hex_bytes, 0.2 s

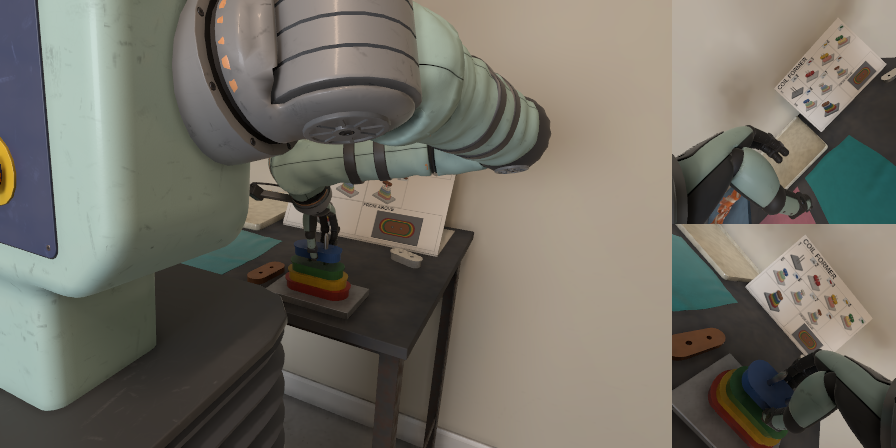R -18 310 724, 3 100 2, 43 -3 90, 30, tips 13 18 104, 17 60 105, 3 61 106. L -313 76 903, 1 100 0, -44 0 -90, 52, tips 13 -7 104, 18 -72 106, 4 -72 105. Base. Camera 407, 1 34 94, 100 -3 0

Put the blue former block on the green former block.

8047F4871800800800D037EC7D780C8038278098068148048008008008008008005A3800800800800800800800800800800800800
